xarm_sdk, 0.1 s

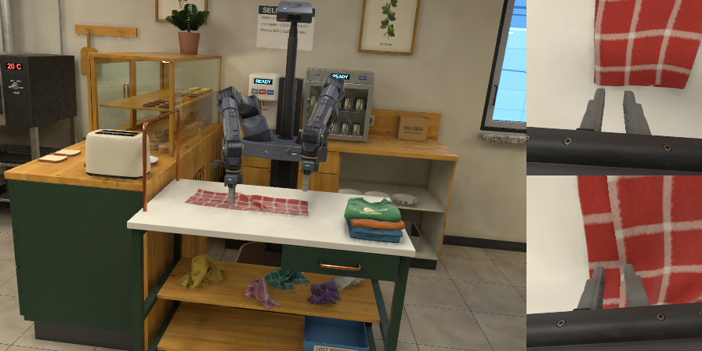R 633 -169 811, 0 0 -100, -100 1 0, 23. L 618 141 892, 5 -4 -100, -100 2 -5, 22. Base. Camera 2503 169 1452, -96 -11 -27, -13 99 6
right.set_servo_cartesian([632.6, -169.3, 810.7, -179.8, 0.0, -90.8])
right.set_gripper_position(178)
left.set_servo_cartesian([618.3, 140.9, 892.1, -177.0, -2.1, -91.1])
left.set_gripper_position(168)
base.move(0.0, 0.0, 0.0)

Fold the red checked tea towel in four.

right.set_servo_cartesian([624.8, -166.7, 811.9, -179.9, 0.0, -90.8])
right.set_gripper_position(232)
left.set_servo_cartesian([618.5, 140.6, 892.0, -177.0, -2.0, -91.1])
base.move(0.0, -0.2, 0.0)
